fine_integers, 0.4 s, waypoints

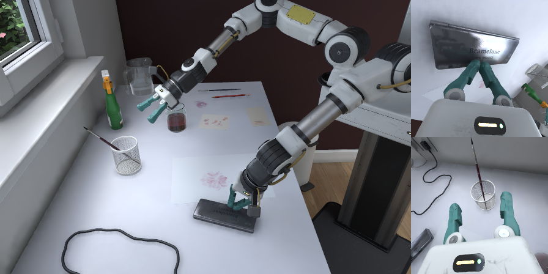R 542 -545 179, 85 -21 -49, -24 -97 0, 72. L 538 -196 39, 20 -40 -89, 39 -80 45, 0. Camera 984 167 635, -57 -60 -56, -71 71 -3
54180,-54522,17898,25866,-3171,15191,7173,53842,-19556,3883,26158,6060,1426,0

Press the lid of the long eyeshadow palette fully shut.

54120,-54499,17946,25864,-3168,15200,7173,53901,-19525,2276,26104,6088,1460,8
